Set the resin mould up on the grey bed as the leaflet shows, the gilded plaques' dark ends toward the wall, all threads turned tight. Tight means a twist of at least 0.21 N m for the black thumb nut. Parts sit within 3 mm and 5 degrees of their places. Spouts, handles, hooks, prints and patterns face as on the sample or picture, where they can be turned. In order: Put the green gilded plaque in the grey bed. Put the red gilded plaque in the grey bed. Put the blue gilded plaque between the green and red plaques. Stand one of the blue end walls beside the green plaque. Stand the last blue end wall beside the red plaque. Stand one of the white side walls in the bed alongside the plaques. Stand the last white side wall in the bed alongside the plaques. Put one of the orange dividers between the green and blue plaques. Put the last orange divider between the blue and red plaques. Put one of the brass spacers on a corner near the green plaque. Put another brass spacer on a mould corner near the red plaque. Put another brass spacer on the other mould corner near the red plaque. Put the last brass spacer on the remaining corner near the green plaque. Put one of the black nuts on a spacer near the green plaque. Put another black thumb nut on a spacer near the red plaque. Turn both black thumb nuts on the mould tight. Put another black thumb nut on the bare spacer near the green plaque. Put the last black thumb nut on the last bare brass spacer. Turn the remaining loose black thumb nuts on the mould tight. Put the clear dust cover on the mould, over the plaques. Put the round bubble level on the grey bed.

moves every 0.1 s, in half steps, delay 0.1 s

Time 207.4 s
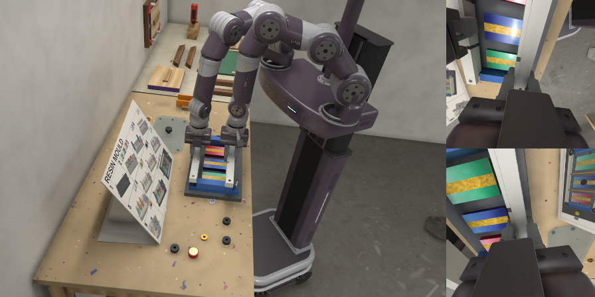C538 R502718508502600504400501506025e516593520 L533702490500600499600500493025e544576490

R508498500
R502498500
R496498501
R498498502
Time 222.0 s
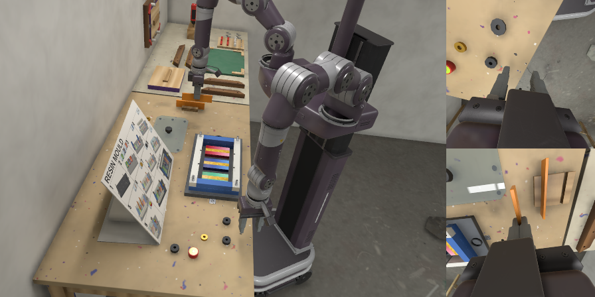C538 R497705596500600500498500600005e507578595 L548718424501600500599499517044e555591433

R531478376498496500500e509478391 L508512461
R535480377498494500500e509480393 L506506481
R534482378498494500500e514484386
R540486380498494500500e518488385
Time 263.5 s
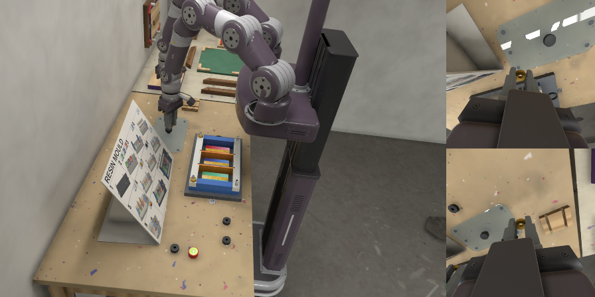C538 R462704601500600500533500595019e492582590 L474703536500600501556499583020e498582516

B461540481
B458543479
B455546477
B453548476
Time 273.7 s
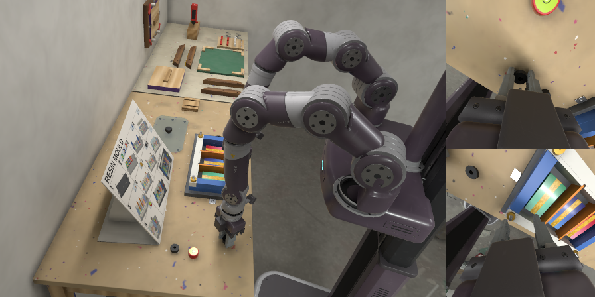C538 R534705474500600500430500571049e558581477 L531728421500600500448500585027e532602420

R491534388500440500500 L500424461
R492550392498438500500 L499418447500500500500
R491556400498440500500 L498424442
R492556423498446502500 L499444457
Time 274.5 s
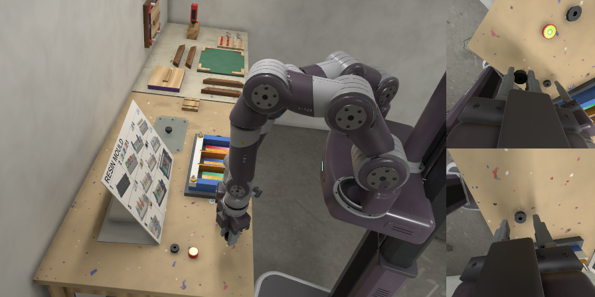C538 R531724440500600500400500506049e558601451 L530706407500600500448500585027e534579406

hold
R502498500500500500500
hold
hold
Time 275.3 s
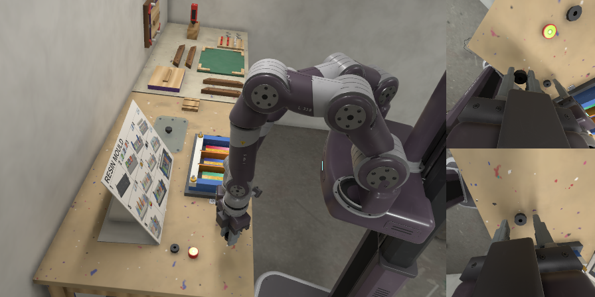C538 R531725440500600500400500498049e558603451 L530706407500600500448500585027e534579406

R503506503500460500500
R503508503500464500500
R503514503500476500500
R503518503500488502500
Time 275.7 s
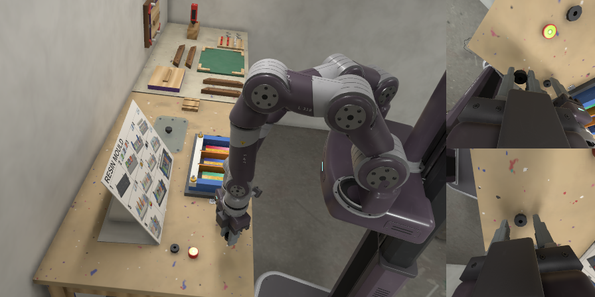C538 R531727441500600500404500470049e558605452 L530706407500600500448500585027e534579406

R502518502
R502518500500498500460
R502510500500500500460
R502502500500500500460
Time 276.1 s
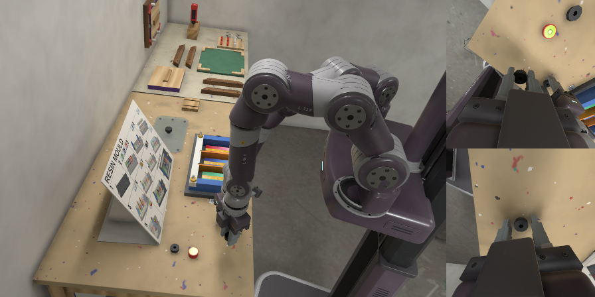C538 R531732441500600500406500467028e558609452 L530706407500600500448500585027e534579406

hold
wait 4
R502496500
R502486500
R501472504
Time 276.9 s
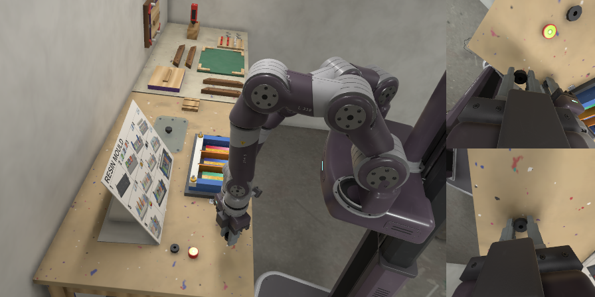C538 R531731441500600500406500467027e558609451 L530706407500600500448500585027e534579406

R501450516
R501432535500498500500 L503498503
R498420559500496500500 L505496513500498500500
R496418583500496500500 L506496528500494500500
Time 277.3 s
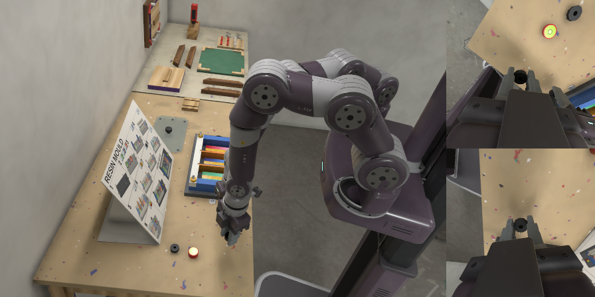C538 R531719446499600500406499466027e558599454 L530706407500600500448500585027e534579406

R500430604500496498500 L509496551500488500500
R508446616500496498500 L513494574500482500500
R514462624502496500500 L516488598500476500500
R520472627502496500500 L519486612502472500500
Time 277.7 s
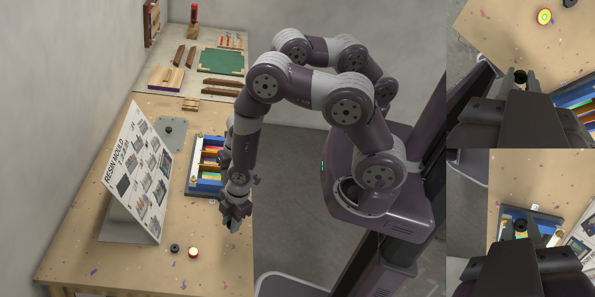C538 R530706468500600499407499463027e558584470 L532706419500600499439501579027e537579415

R522480627502496498500 L519484621502470500500
R524488628502496498500 L514482624502470500500e553496575
R526492628502496500500e510492594 L516484624500468500500
R528494629502496500500 L517484622500466500500
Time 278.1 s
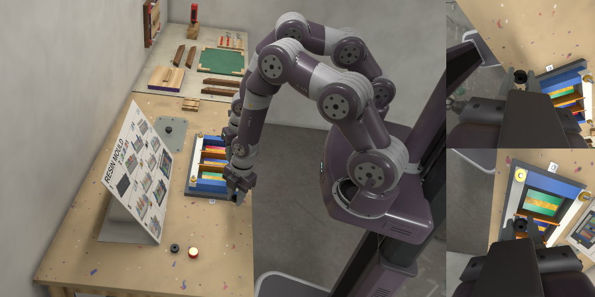C538 R535703496500600499408500460027e561579489 L536703445500600500423500563027e545578434

R526496628502496500500 L518490614502466500500
R526504626502496498500 L519500600502466498500
R523504620 L514504577502468498500
R524508607502496500500 L508510547502472500500
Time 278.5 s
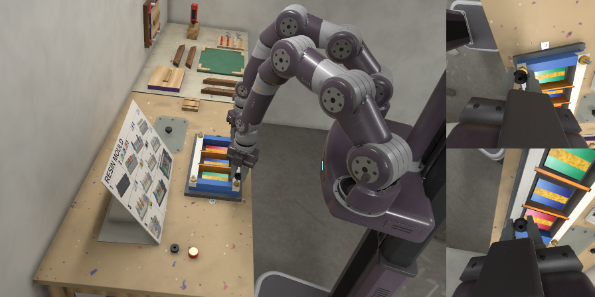C538 R540702523500600499410499457027e564579509 L539702468500600499409501541027e554580447

R517510581 L504516521502484500500
R513512554 L501518504502494500500
R507518526502498498500
R503520507 L501502496
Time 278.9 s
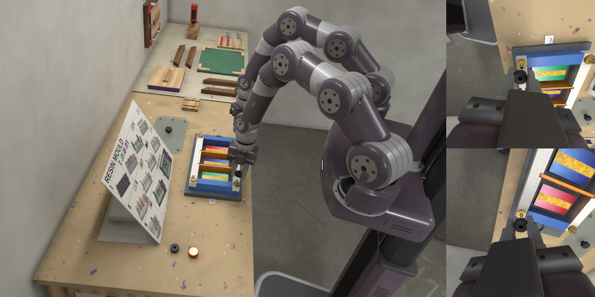C538 R543705539500600499410499456027e569583521 L540706473500600500405500532027e556584450

R500512500502500500500
hold
hold
L500498498
hold
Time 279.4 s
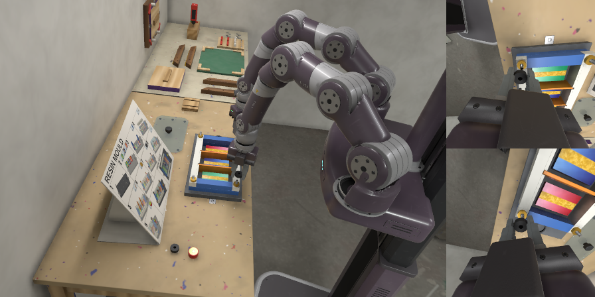C538 R543708539500600500411500455027e568586522 L540706473500600500405500532027e556585450

hold
R501496496 L501498496
hold
L501498496
R501498496
hold
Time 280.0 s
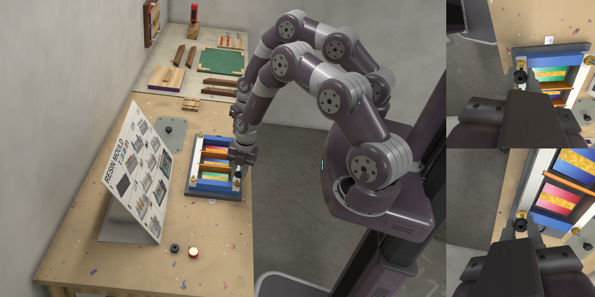C538 R543708539500600500411500455027e568586522 L539706472500600500405500532027e556585450

hold
R501498496 L499500496
R497500495 L498502491
R495504493500500502500 L496504489
R497506493 L497508493
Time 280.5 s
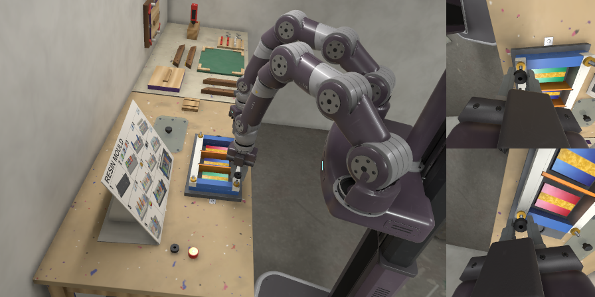C538 R542708539500600500411500455027e568587522 L539706472500600500405500532027e555585450

R501506496 L501510496
R502506498 L502510498
R502506498 L502508498
R502504498 L503506497
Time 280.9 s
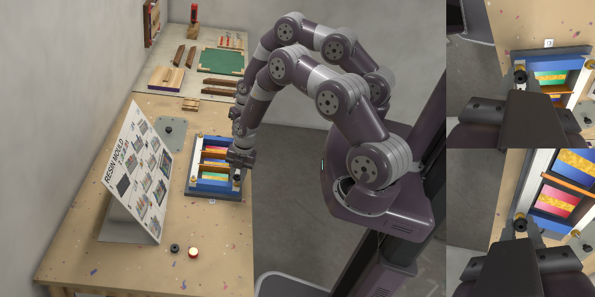C538 R542710538499600500411499455027e568588522 L539709471500600500405500532027e555587450

R500504498 L501506496
R500506498 L500506498
R501508496 L500508498
R501510496 L500510498
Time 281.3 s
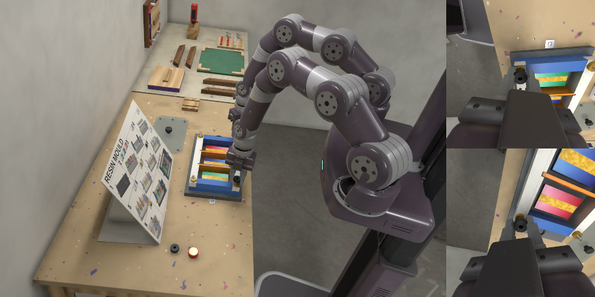C538 R542712539499600500411499455027e567590522 L539711471500600500405500532027e554588451

R502510498 L502510498
R500504498 L503506497
R500498498 L500498498
hold
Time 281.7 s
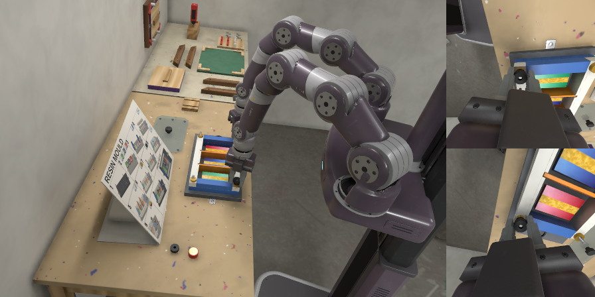C538 R542713538499600500411499455027e567591522 L539712471500600500405500532027e554590451

hold
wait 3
R500498498500546500500 L500498498500546500500
R500498498500594500500 L500500498500594500500
R500500498500610500500 L500500498500610500500
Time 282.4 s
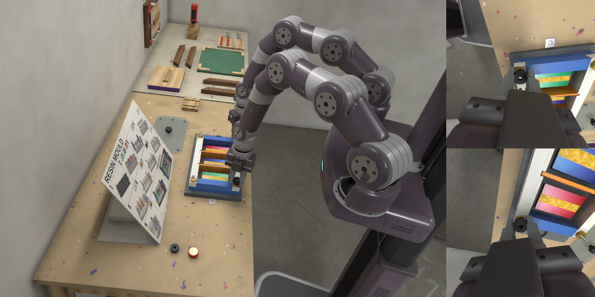C538 R542713538499600500405499468027e567591522 L539712471500600500410500544027e554590451

R500500498500610500500 L500500498500610500500
R500500498500612500500 L500500498500610500500
R500500498500612500500 L502500498498610500500
R500500498500610500500 L502500498498610500500
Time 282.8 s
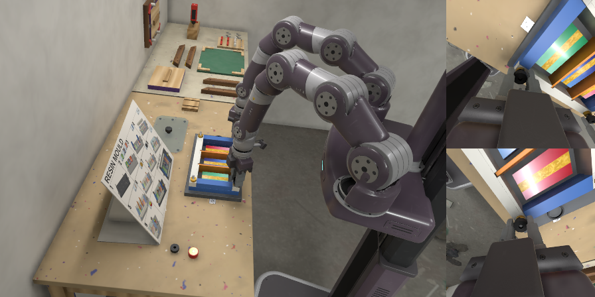C538 R542713538500600500413500549027e567591522 L538712471500600500473501596027e554590451

R500500498500610500500 L502500498498612500500
R500500498500612500500 L502500498498612500500
R500500498500612500500 L502500498498610500500
R500500498500612500500 L502500498498610500500
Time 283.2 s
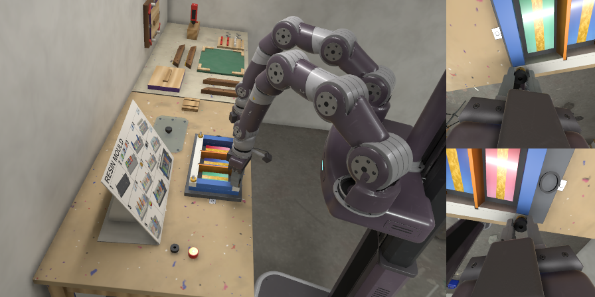C538 R542713538500600500478500598027e567592522 L538712472500600499554501584027e554590451

R500500498500612500500 L503500497498612500500
R501500496500610500500 L503500497498612500500
R501500496500610502500 L503500497498610500500
R501500496500612502500 L503500497498610500500
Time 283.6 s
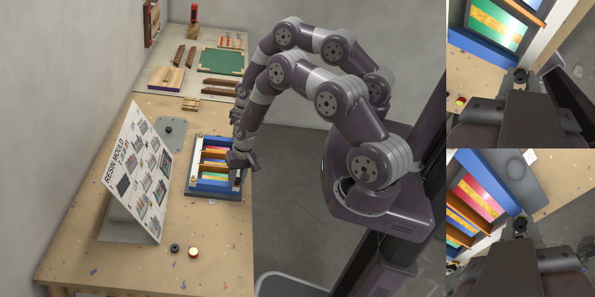C538 R542713539501600500558500581027e567592522 L539712472500600499599500517027e555591451

R501500496500612500500 L503500497498610500500
R501500496500612500500 L503500497500610500500
R501500496500612502500 L503500497500612500500
R501500496500610502500 L503500497498612500500
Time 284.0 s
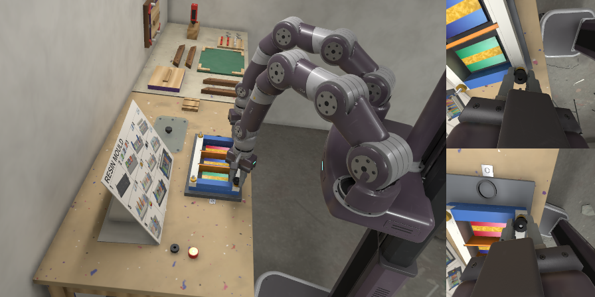C538 R542714539501600500599500510027e567592522 L539712472499600499579500438027e555590451

R501500496500610500500 L501500496498610500500
R501500496500612502500 L501500496498610500500
R501500496500612502500 L501500496498610500500
R501500496500612500500 L501500496498610500500
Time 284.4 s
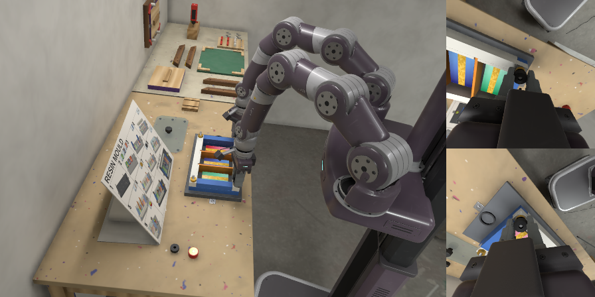C538 R542714539500600499574500433027e567592522 L539712472499600499506500400027e555590451

R501500496500612500500 L501500496498604500500
R500500498500610500500 L501500496498564500500
R500500498500604500500 L501500496498522500500
R500500498500566500500
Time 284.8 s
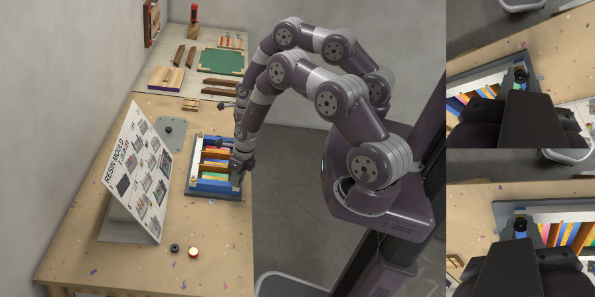C538 R542714538500600499499499400027e567592522 L539712471499600500441500419027e555590451

hold
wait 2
R500498498500500500500
hold
hold
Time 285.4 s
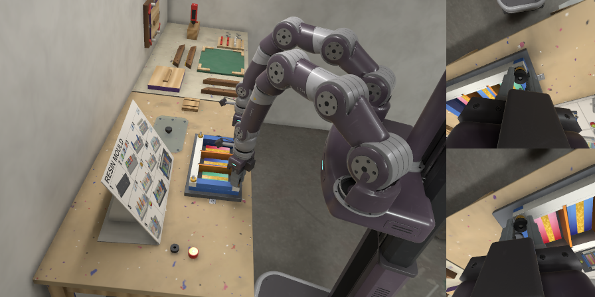C538 R542714538500600499470499405027e567592522 L539712471499600500440500420027e554590451

hold
R500498498500500500511 L501500496498500500511
hold
hold
hold
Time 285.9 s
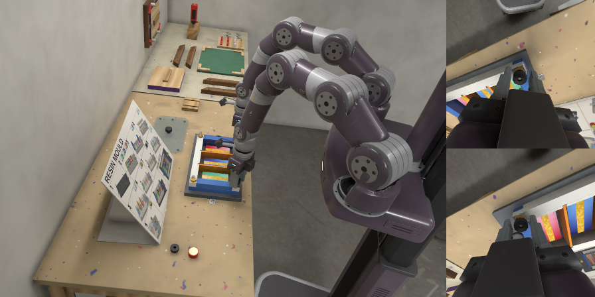C538 R542714539500600499470499405038e567592522 L539713471500600499440499420038e554590451

R503498497500482500500 L502498498500482502500
R503498497500436500500 L502498498500438502500
R500498498500400500500 L500498500502402500500
R500498498500388500500 L500498500502388500500
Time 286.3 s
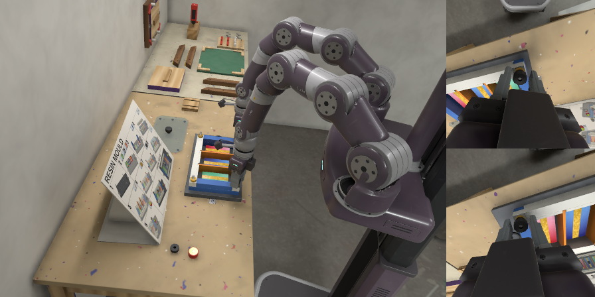C538 R542714538500600499491499400038e567592522 L539713471499600499458498409038e555590451

R501498496500386502500 L500498498500384500500
R500498498500384502500 L500498498500384500500
R502498498502384500500 L500498498500386502500
R502498498502386500500 L502498498500386502500
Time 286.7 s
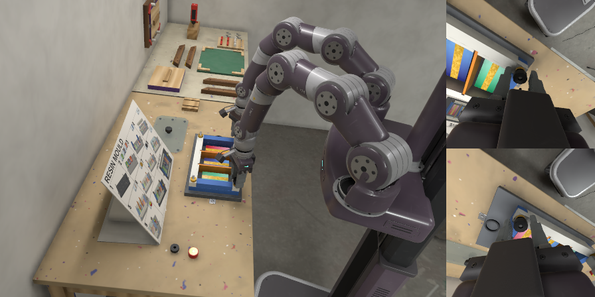C538 R542714538500600499570499428038e567592522 L539713472499600499542499409038e555591451

R500498498500386500500 L502498498502384500500
R500498498500386500500 L500498498502384500500
R501498496500386500500 L498498498500386500500
R503496497500384500500 L500498498500386500500
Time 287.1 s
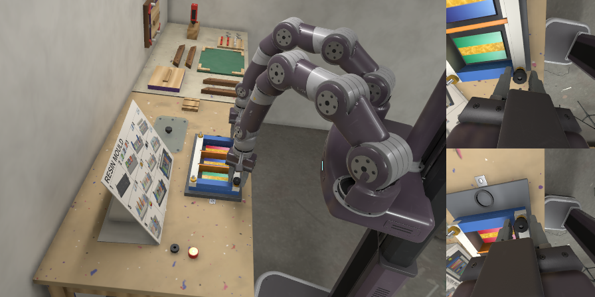C538 R542714539500600500600500507038e567592522 L539712472499600499596500473038e555591451

R502496498500384500500 L500498498500386500500
R502498498500386500500 L500498498502386502500
R500498498500386500500 L501498496502384502500
R501498496502386500500 L503498497502384500500
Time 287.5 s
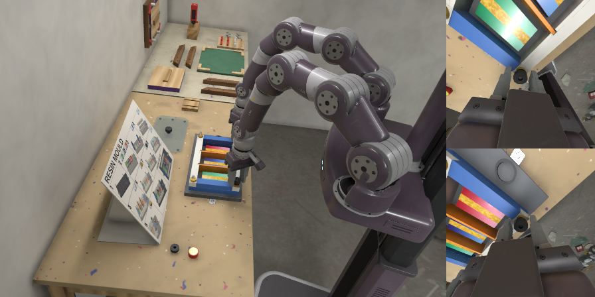C538 R542714539500600499559501581038e568592522 L538712472500600499583501556038e555591451

R501498496502384500500 L503498497500386500500
R500498498500384500500 L501500496500386500500
R502498498500386500500 L500500498502386500500
R502498498500386500500 L500498498502386502500
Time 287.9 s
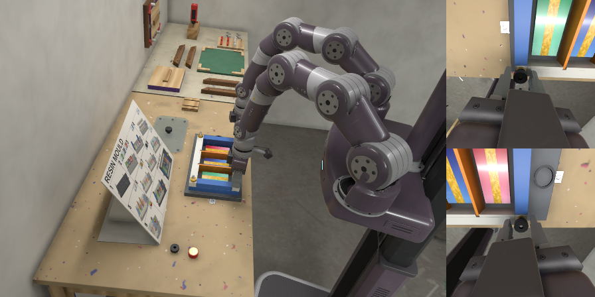C538 R542714538500600500476500597038e568592522 L539712471500600499510501599038e555591451

R500496498500384500500 L503498497500384502500
R500496498500386500500 L503498497500384500500
R501498496502386500500 L500498498502386500500
R501498496502386500500 L500498498502386502500
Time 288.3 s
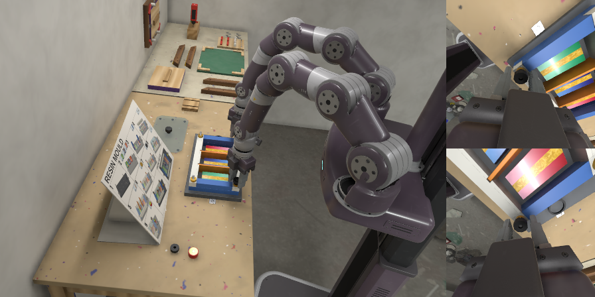C538 R542714539500600499411500545038e568592522 L539712471500600499431501572038e555591450

R502498498500386500500 L500498498500386502500
R502496498500384500500 L502498498500384500500
R502498498500402502500 L502498498502402500500
R500498498500448500500 L500498498502448500500
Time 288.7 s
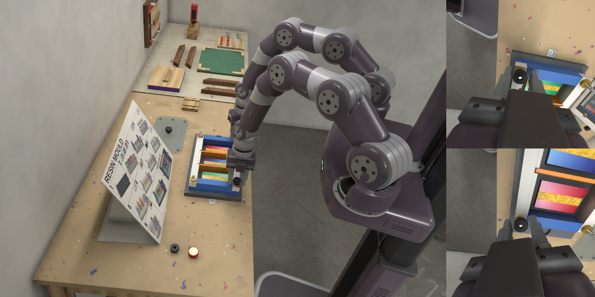C538 R542714538500600500408500460038e568592522 L539712471500600498400500494038e555591450

R500498498500486500484 L500498498500486500484
hold
hold
hold
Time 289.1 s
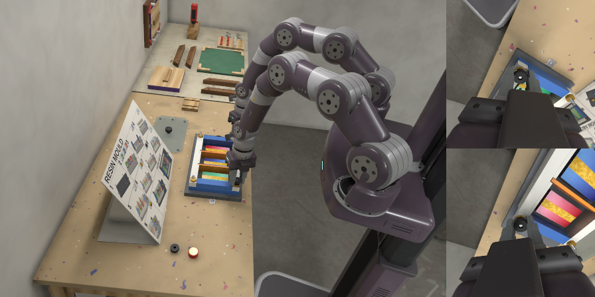C538 R542714539500600500420500440027e568592522 L539712472500600499404500471027e555591450

R501498496500518500500 L500498498500518500500
R501498496500562500500 L500498498500562500500
R501498496500600500500 L500498498500600500500
R501498496500614500500 L500498498500614500500
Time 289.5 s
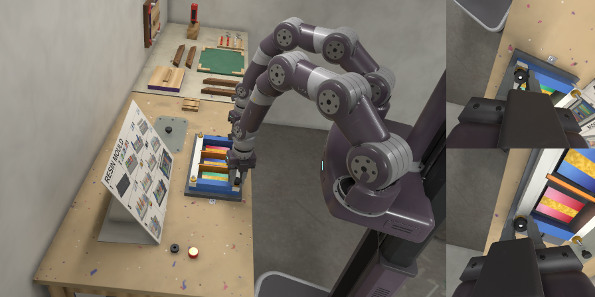C538 R542714539500600500409500458026e568592522 L539712472500600499400500491027e555591450

R501498496500616500500 L500498498500614500500
R501498496500616500500 L500498498500614500500
R501498496500616500500 L500498498500616498500
R501498496500616500500 L501498496498616498500
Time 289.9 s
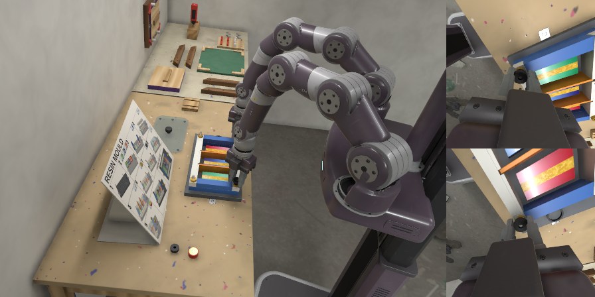C538 R542714539500600500409500542026e568592522 L539712472499600499428500570027e555591450

R501498496500616500500 L501498496498616500500
R500498498500616500500 L501498496500614500500
R500498498500614500500 L501498496498614500500
R500498498500614500500 L501498496498616500500
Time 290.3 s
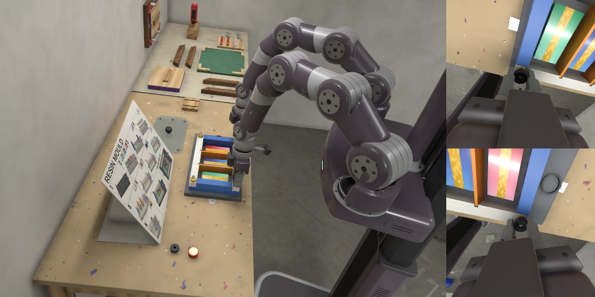C538 R542714539500600500474500597026e568592521 L539712472500600500507501600027e555591450

R500498498500616500500 L501498496498616500500
R500498498500616500500 L501498496498616500500
R500498498500614500500 L501498496498616500500
R500498498500614500500 L501498496500614500500
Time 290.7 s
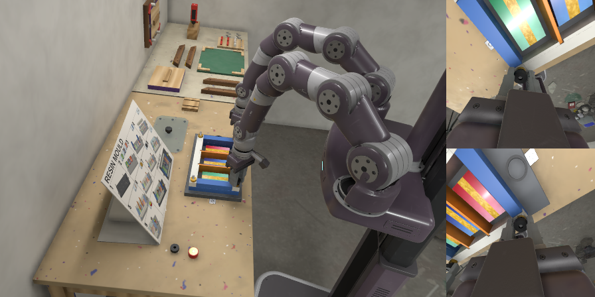C538 R542714538500600500557500582026e568592521 L539713472500600499581501558027e555591450

R500498498500616500500 L501498496500614500500
R500498498500616500500 L501498496498616500500
R500498498500614500500 L501498496498616500500
R500498498500614500500 L501498496498614500500
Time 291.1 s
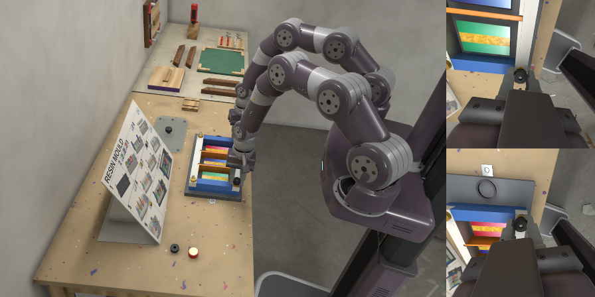C538 R542714538500600500600500509026e568593521 L539713472500600499597500476027e555591450

R500498498500616500500 L501498496500614500500
R500498498500616500500 L501498496500616500500
R500498498500614500500 L501498496498616500500
R502498498500614500500 L501498496498616500500
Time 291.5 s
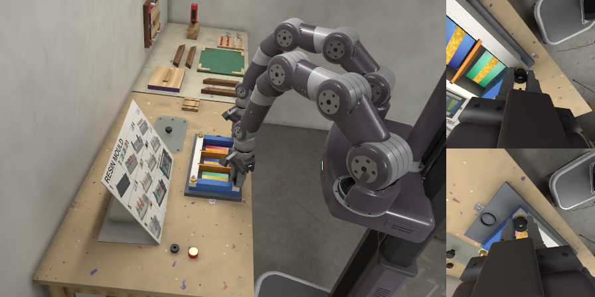C538 R542714538500600499571500430026e568593521 L539713472499600499544500410026e555591450

R502498498500616500500 L501500496498614500500
R502498498500616500500 L501500496498614500500
R502498498500596500500 L501500496498598500500
R500498498500552500500 L501498496500554500500
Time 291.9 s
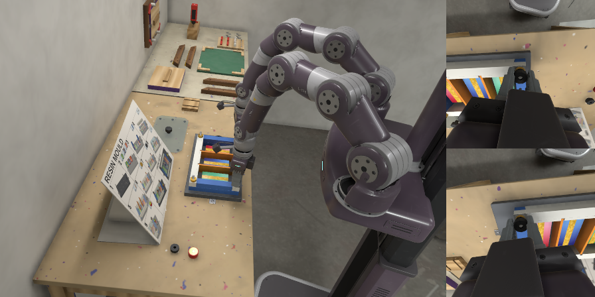C538 R542714538500600500492500400026e568593522 L539713472500600499460499408026e555591450

hold
R501498496500502500500
hold
hold
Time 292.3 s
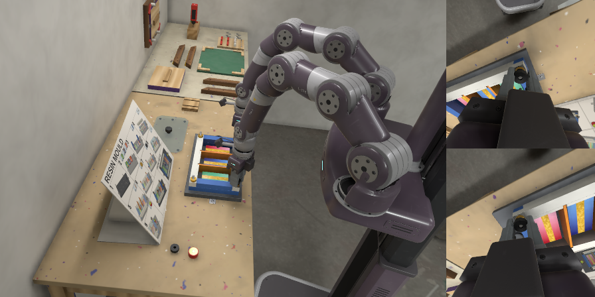C538 R542714539500600500470500405026e568593521 L539713472500600499439499421026e555591450

hold
hold
R503498497
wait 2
R503498497500500500511 L500498498500500500511
hold
R501498496
hold
